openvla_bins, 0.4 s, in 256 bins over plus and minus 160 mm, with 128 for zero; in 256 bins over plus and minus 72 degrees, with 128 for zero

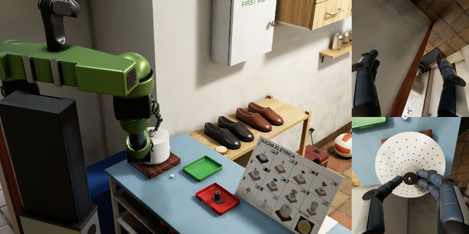R -120 65 2059, 1 88 48, -80 30 -52, 31, tips 0 -25 145, 12 23 146, -12 23 146. L -836 -43 2183, -19 56 81, -37 72 -59, 126, tips 0 75 145, 12 -74 147, -12 -74 147. Base. Camera 2129, -2 -87 -49

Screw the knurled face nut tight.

128 127 129 127 97 110 50 128 131 129 128 125 129 128 124 129 128 128 128 128 128 128 255 128 128 128 128 128 128 128 128 128 128 128 128
